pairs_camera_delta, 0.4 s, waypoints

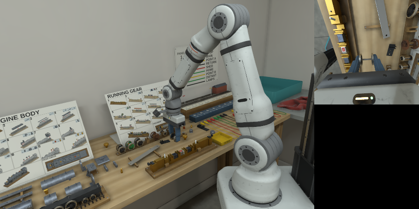R 84 155 962, 8 94 33, -54 -24 81, 38. Base. Camera 1403, -9 -94 -33

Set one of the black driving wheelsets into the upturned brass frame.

position x=+63 y=+10 z=-41 rotation rx=-0.2 ry=+0.1 rz=-0.3 grip=-37 | base forward=+0 left=+0 turn_left=+0.0
